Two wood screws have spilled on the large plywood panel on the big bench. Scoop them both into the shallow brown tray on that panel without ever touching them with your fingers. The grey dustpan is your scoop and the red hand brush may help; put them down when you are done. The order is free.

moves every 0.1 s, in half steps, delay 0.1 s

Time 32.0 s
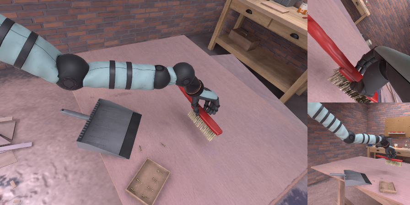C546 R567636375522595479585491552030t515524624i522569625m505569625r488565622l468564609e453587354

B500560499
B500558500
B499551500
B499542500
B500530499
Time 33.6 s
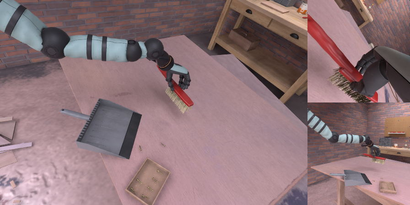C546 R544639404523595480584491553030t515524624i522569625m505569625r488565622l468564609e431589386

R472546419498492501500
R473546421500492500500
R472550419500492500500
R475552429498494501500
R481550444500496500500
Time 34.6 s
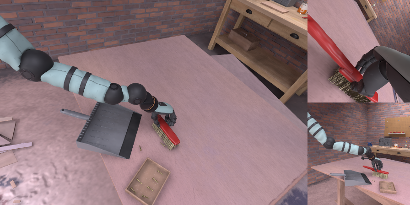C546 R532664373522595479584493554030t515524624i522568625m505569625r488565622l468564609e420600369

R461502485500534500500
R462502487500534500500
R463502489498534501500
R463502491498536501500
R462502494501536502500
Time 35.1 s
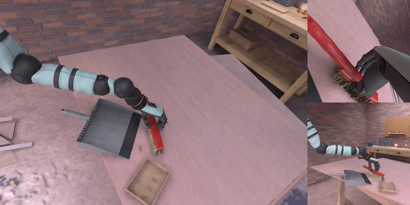C546 R523664370516595474596492528030t515524624i522568625m505569625r488565622l468564609e407610375

R461502497501534502500
R462502499498534501500
R460502502498534501500
R458500503498532501500
R456498504499518503500
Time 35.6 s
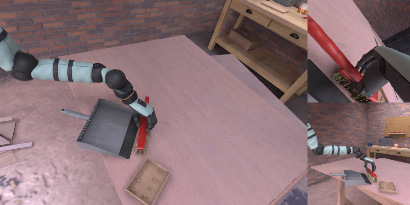C546 R511664369505595470599492492030t515524624i522568625m505569625r488565622l468564609e401613382

R457496506499506503500
R456494504
R457494509
R454496508
R456496507
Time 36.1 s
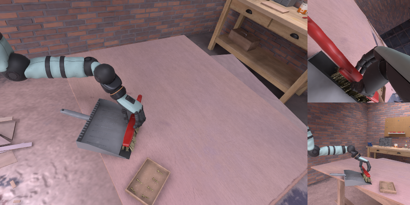C546 R500663370503595470599492486030t515524624i522568625m505569625r488565622l468564609e393617384

R456498507
R456500507
R460498507
R466496506
R477480504
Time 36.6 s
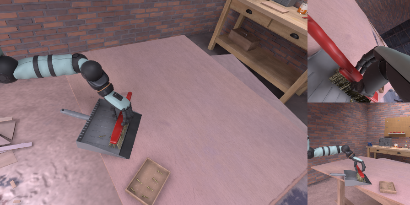C546 R486662372503595470599493486030t515524624i522568625m505569625r488565622l468564609e382620384

R486468504
R497476502
hold
R500498500
hold
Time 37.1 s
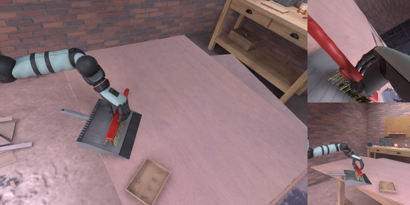C546 R483658373503595470599493486030t515524624i522568625m505569625r488565622l468564609e381621384

hold
hold
hold
hold
R503472526500492500500
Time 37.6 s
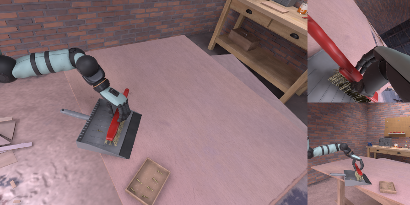C546 R483658373503595470599493486030t515524624i522568625m505569625r488565622l468564609e381621384

R509448555499484498500
R513452583499478498500
R512470592500474500500
R511482600501474502500
R514490600500478500500
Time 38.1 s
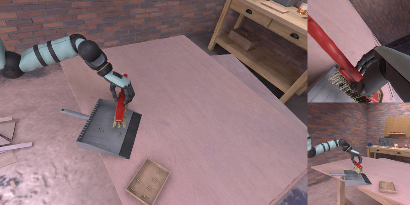C546 R486648392509595470600492505030t515524624i522568625m505569625r488565622l468564609e385619389

R515498602500480500500
R514504600500482500500t503539483r500495499
R514508600500484500500
R513512599500486500500
R515518598500488500500
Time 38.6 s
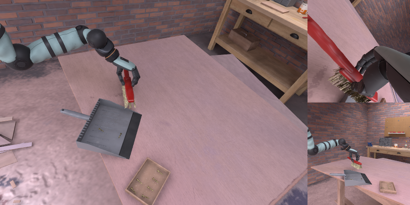C546 R490649420514595472597493522030t514524624i522568625m505569625r488566622l468564609e389616398

R516526597500490500500t504539484r501493498
R514536589502494499500
R513542578502496499500
R508548551
R505546525
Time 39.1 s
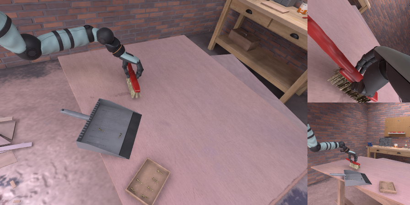C546 R494658443515595472596493529030t514524624i522568625m505569625r488565622l468564609e394611408

R500530507
hold
R500502500
Rt505539484i498479493
hold
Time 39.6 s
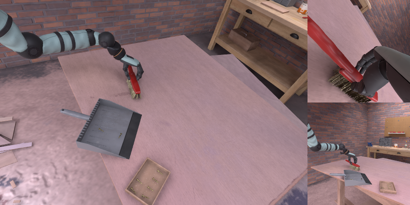C546 R495664446516595473595492529030t514524624i522568625m505569625r488565622l468564609e395610409

hold
hold
hold
hold
Rt506539483m500485494
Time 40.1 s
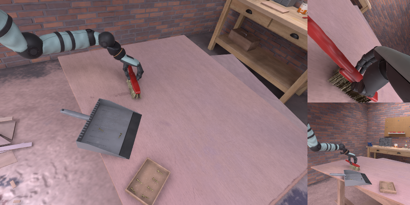C546 R495664446516595473595492529030t514524624i522568625m505569625r488565622l468564609e395610409

Rt504530490i499484495m500489496r500495499
Rt501511498i500494499m500496499r500498500
R501500497t499500500i500501500m500501500r500501500
Rt499500500l500501500
Rt500500499i500501500m500501500r500502500l500502500
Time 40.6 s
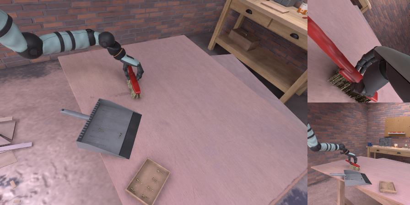C546 R495664446516595473595493529033t514522624i523570625m505570625r488566622l468564609e395610409

R500500500t500500499r500502500
Rt500498500i500502500m500503500r500504500l499503500
Rt500493500i501507500m500507500r499508500l498508500
Rt501492500i501510500m500510500r499511499l498512500
Rt501492500i501511500m500510500r499512499l498512500
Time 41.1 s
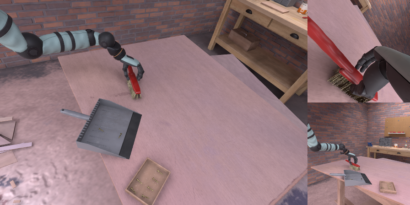C546 R495664446516595473595493529043t514517624i523575626m505576625r487573622l467571610e395610409

Ri501506500l498508500
Ri500502500m500502500l499505500
R500490500m500499500
R499464498500502500500
R498442497
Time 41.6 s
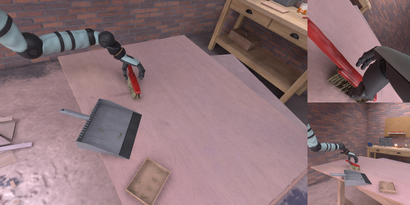C546 R495663446516595473595492529057t515511624i524583626m505583625r486583621l465582610e395610409

R499434494500504500500
R499446494
R499470498
hold
hold
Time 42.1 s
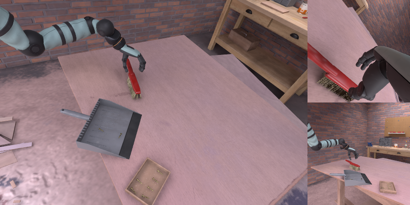C546 R494649445515595473596492527057t515511624i524583626m505583625r486583621l464583610e396609412

hold
hold
hold
R502500499
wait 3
R500498500
R500492500e501490502
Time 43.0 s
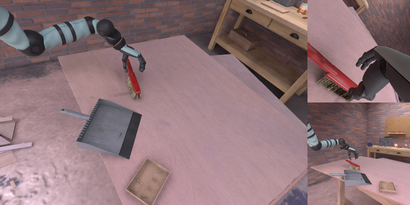C546 R494649445515595472596493527057t515511624i524583626m505583625r486583621l464583610e396608412

R500482500e501480502
R500470500e501468502
R500462500e501460502
R500454500e502456503
R500448500e502456503
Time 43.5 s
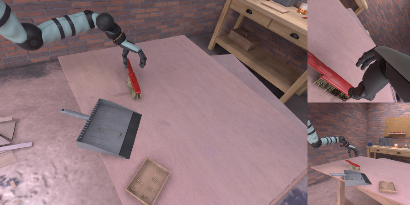C546 R494643445515595472596493527057t515511624i524583626m505583625r486583621l464583610e396602412

R500450500e502456503
R500456500e501456502
R500460500e501458502
R500460500e501460502
R500462500e501460502
